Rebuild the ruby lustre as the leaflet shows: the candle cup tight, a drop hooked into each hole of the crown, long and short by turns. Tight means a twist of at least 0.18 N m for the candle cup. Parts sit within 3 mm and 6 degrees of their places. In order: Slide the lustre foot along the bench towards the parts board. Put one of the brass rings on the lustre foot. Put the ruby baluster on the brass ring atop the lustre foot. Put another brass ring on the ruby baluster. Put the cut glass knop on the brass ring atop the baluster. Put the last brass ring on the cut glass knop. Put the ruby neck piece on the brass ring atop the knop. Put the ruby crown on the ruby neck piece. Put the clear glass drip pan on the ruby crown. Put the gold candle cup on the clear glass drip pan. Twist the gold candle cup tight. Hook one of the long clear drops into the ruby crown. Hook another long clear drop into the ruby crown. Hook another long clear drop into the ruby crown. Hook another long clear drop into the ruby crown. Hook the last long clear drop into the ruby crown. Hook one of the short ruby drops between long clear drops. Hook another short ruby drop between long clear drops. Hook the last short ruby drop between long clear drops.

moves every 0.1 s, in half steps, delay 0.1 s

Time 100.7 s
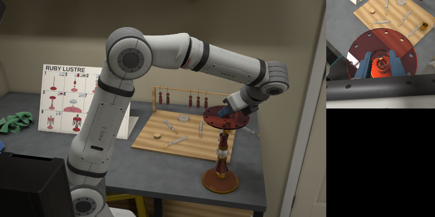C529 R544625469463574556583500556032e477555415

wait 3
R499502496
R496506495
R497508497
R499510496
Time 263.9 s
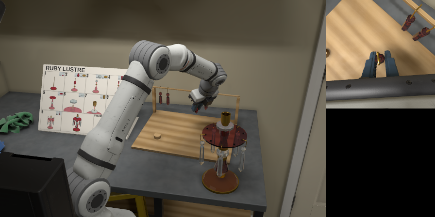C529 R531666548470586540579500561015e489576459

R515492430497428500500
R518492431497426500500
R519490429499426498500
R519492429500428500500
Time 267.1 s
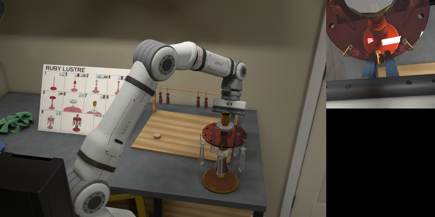C529 R550658483485586452405501531015e491573451

R499512498
R499512496
R497512497
R500512497
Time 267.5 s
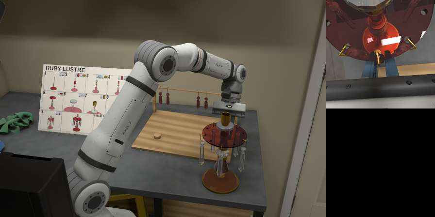C529 R549660482485586452405500531015e491573451

R499512498
hold
R497502497
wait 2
R500502497
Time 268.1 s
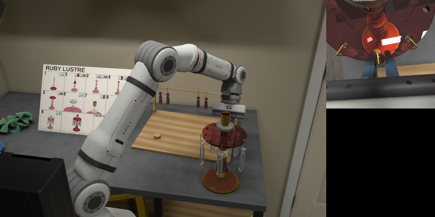C529 R549661483485586452405501531015e491573451

hold
hold
R500502497500500500514
R500502497500500500508
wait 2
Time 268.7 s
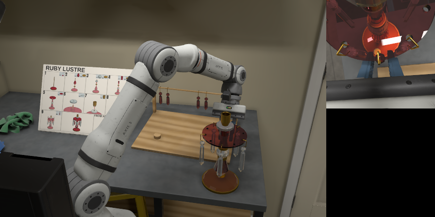C529 R550661483485586451405501531029e492573451

hold
hold
R500496500
R502480509
R507466521
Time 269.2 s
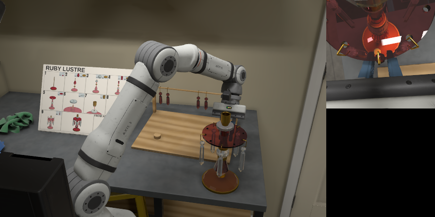C529 R550660483485586451405501531023e491574452

R511468532503506500500
R516486541506514498500
R521514550507524496500
R522532557509534495503
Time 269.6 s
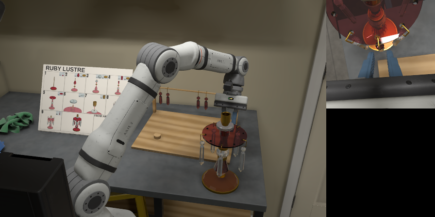C529 R552655489483587454406501535023e493576454

R518540566512548495500
R511534569509560495500
R495520563505568496496
R483508558503572500500
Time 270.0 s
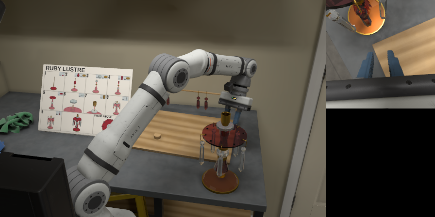C529 R556661503473590466422501563026e501587460

R477498553501574502500
R477496553500576503500
R478498555500576503500
R479496553503574503500
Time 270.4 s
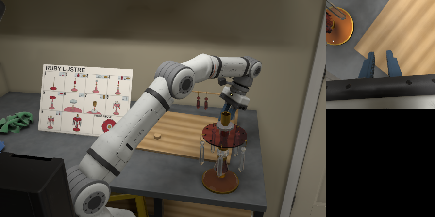C529 R552662517459590486471501596022e504592462

R481496552503574503500
R482496554503574503500
R483496555503574503500
R483494555503574503500
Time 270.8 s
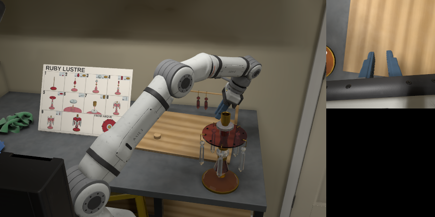C529 R548661527456589507517501599022e503590461

R485496554503576503500
R486496556504576502500
R487494553503574500500
R488494551503574500500
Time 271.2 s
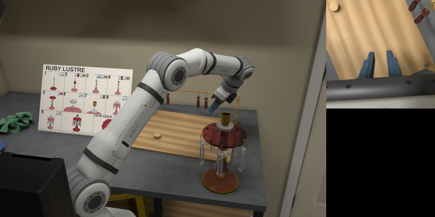C529 R545660541466588532570501572022e496581458

R490496550503574500500
R491496552504574502500
R491494549504574502500
R491496549504574499500
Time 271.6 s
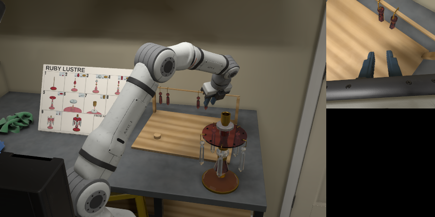C529 R543659552486588546596501527022e488575458

R492496543503570497500
R492496538503562500500
R495496528503546500500
R496498517502530499500
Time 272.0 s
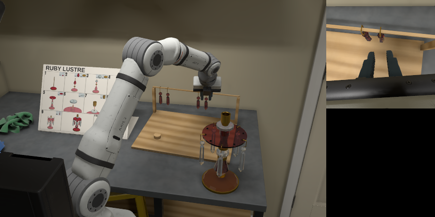C529 R542658561509587549598501480022e481572460

R498500507502514499500
hold
hold
R499502496500500500500
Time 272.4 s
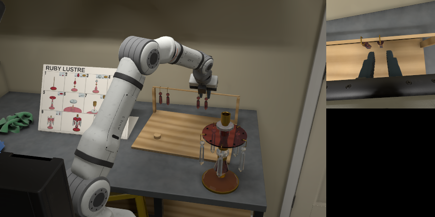C529 R541658563515586548596500471022e480572461

hold
hold
R502518506
R506536516
R508550525
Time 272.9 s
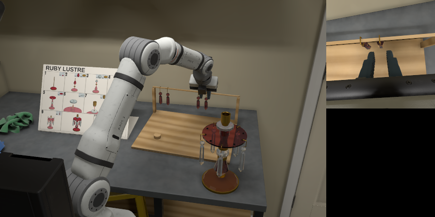C529 R542661565515587548596500471022e481574463

R509546524500500500500
R505542519
R506538516
R504534515
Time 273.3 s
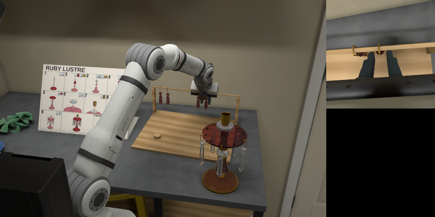C529 R543670570514587547596500471022e484581468

R506528513
R502518506
hold
hold
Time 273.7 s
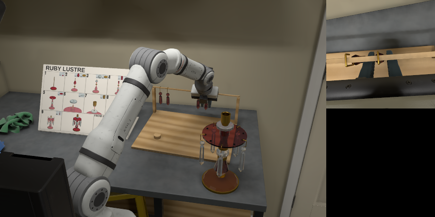C529 R544674572515587548596500471022e485583471

R497500497500500500478
R499502498
hold
hold
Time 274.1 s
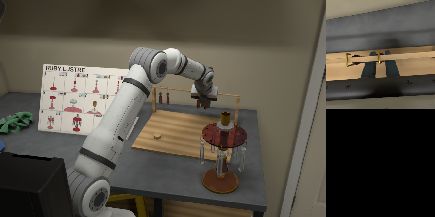C529 R544674572515587548596500471015e485583471

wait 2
R499488496
R499478493
R495478475
R491490458500496500500
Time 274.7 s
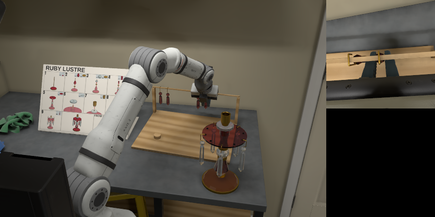C529 R544671571515587548596500471015e484581469

R497496446502488499500
R508496441502478499500
R518494431501466502500
R526490419501456502500
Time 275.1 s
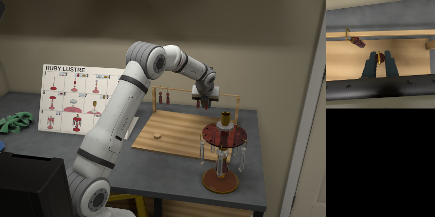C529 R544670561510586550598499481015e486576462

R531488412502450499500
R533486408502446499500
R532488406500446500500
R533490405501446502500
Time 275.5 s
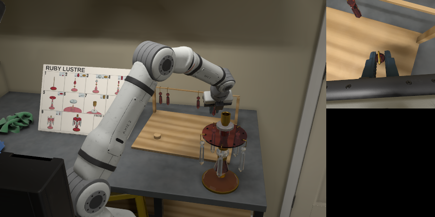C529 R550668546494586551599499512015e491575455

R533490405503446500500
R532490404503446500500
R532488404500446500500
R533490402500446500500
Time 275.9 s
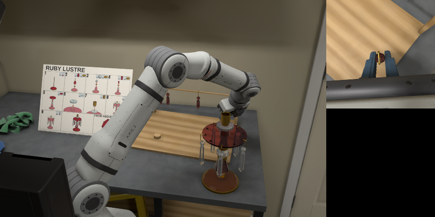C529 R557665526475585547588499548015e499577447

R533490402500446500500
R529490400500446500500
R526488400500446500500
R522490398499446498500
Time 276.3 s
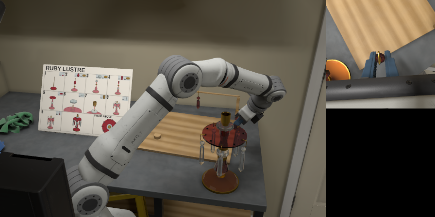C529 R564662504458584533559498580015e509583441

R518490397497446497500
R515490396497446497500
R512490399497448497500
R509490404497450497500
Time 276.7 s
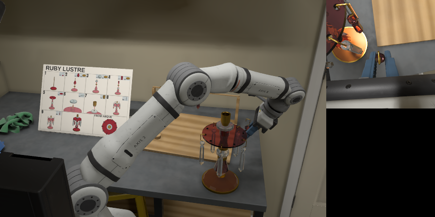C529 R568659486450585518530497595015e513585438

R500492422497458497500
R490494441499468496500
R475498464497482497500
R468500480499492498500
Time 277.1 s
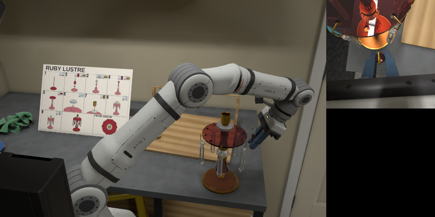C529 R568657469449586502499497600015e511582434

R475502492
R489502496500498500500
hold
hold
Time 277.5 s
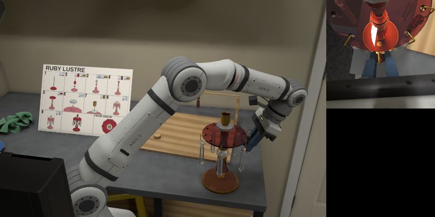C529 R564657468449586500496498600015e509579433

hold
hold
R496502498502502499500
R492502499
R490500500502502499500
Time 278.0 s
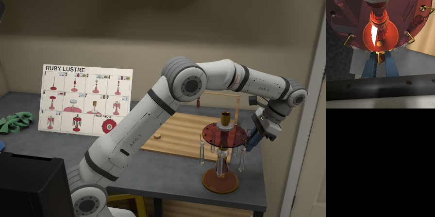C529 R564657468449586500497498600015e508579433

R490502500503502500500
R490502500
R490502498
R493506498
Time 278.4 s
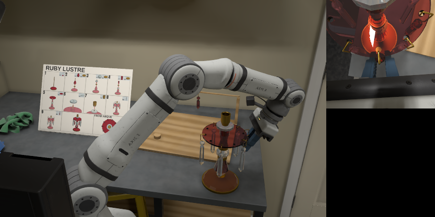C529 R561657468450586502498496600015e507577433

R497510497
R500512497
R500512497
R499512498
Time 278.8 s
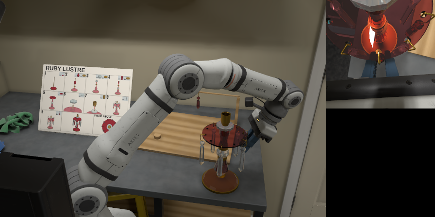C529 R561659468450586502498497600015e507577433

R499512498
R499512498
R500512497
R499502498
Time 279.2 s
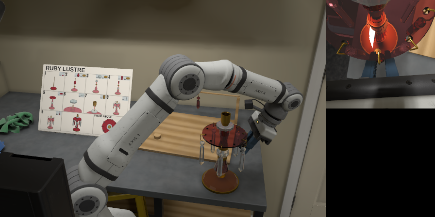C529 R561661469449586502498496600015e508578433

hold
hold
R499502496
hold
